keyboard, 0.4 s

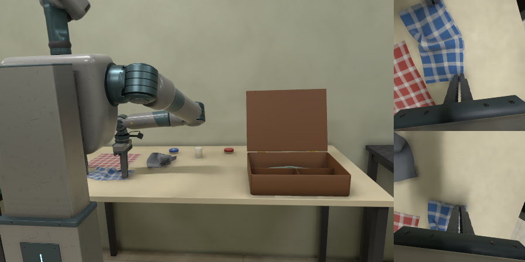R -365 520 1354, -3 100 0, -10 0 -99, 5. L -578 520 1404, 3 100 0, -39 1 -92, 7. Base. Camera 535, -1 23 97, 100 4 0

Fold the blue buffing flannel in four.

R> w4 x3 L> d2 w4 x3
